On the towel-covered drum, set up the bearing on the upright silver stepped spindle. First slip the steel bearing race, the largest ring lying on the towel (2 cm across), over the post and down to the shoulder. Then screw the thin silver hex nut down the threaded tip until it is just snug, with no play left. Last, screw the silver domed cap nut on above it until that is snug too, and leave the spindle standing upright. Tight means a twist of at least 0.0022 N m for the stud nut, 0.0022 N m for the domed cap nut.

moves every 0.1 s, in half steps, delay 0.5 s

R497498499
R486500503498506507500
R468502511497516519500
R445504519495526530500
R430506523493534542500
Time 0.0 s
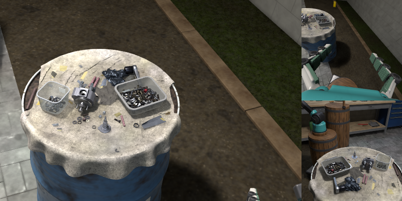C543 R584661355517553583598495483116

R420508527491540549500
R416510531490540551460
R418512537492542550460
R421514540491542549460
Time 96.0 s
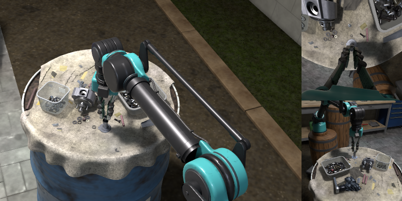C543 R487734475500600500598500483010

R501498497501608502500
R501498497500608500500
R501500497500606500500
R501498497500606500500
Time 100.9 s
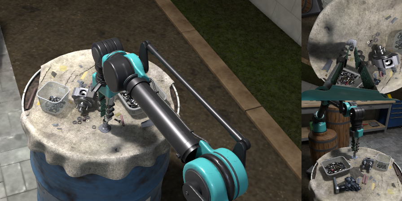C543 R487734475500600500419500559017

R501496497500392500500
R501496497500392500500
R501496497500392500500
R501496497500394500500
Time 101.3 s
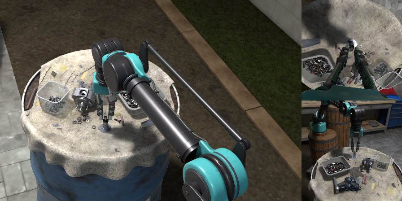C543 R487734475500600500401500483017

R502496499500394500500
R502496499500392500500
R501496497500392500500
R501496497502394499500
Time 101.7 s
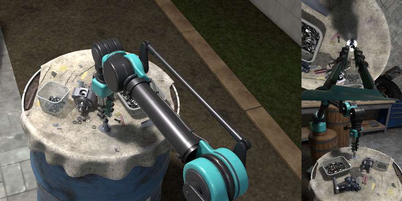C543 R487734474500600500444500417017

R501496497502394499500
R501496497500392500500
R501496497500392500500
R501496497500400500500
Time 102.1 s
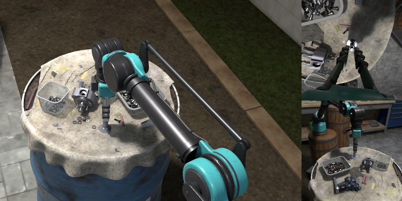C543 R487734475500600500521500402017

R501496497500438500500
R501496497500478500500
hold
hold
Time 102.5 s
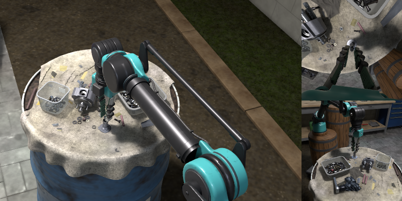C543 R487734475500600500585500448017

R501496497500500500491
hold
hold
hold
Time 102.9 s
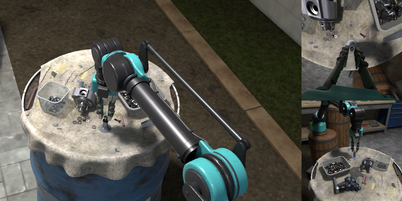C543 R487734474500600500599500483017

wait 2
R502496499501508502500
R502498499501546502497
R501500497500586500500
R501500497500602500500
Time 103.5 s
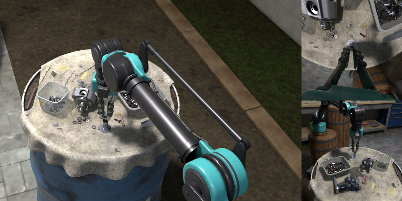C543 R487734474500600500599500483010

R501498497500606500500
R501498497500608500500
R501500497500608500500
R501498497500606500500
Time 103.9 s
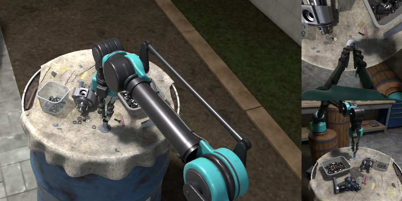C543 R487734475500600500592500461010

R501498497500606500500
R501500497500608500500
R501498497500608500500
R501498497500606500500
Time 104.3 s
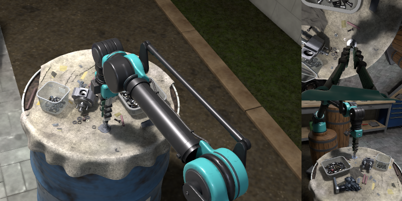C543 R487734475500600500536500407010

R501500497501606502500
R501498497501608502500
R502498499500608500500
R499498498498608501500
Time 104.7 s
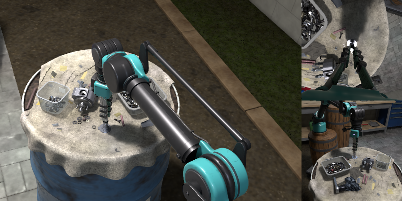C543 R487734474500600500457500410010

R499498498501606502500
R502500499500606500500
R501498497500608500500
R501498497501608502500
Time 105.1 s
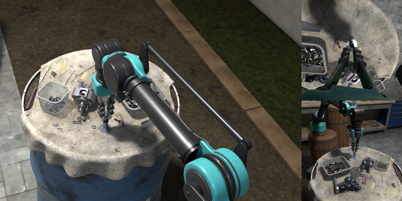C543 R487734474500600501405500468010

R501498497501606502500
R502498499500606500500
R502500499500608500500
R501498497501608502500
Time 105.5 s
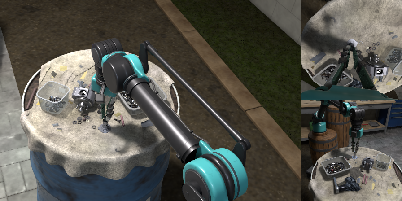C543 R487734475500600500411500546010

R501498497501608502500
R501498497500606500500
R502498499500600500500
R502498499500562500500
